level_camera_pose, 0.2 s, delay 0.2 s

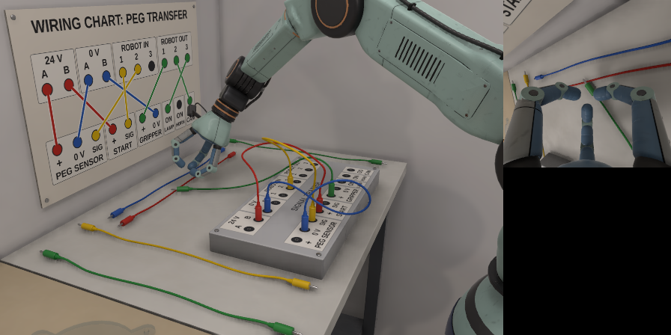R -152 387 997, -55 82 -13, 79 57 24, 22, tips 0 -19 133, 16 10 132, -16 9 133. Base. Camera 436, 0 36 93, 100 1 0
R462597499445582487579557524022t500500500i500500500m500500500 B500500500

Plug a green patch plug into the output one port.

R460602499444582487579558520022
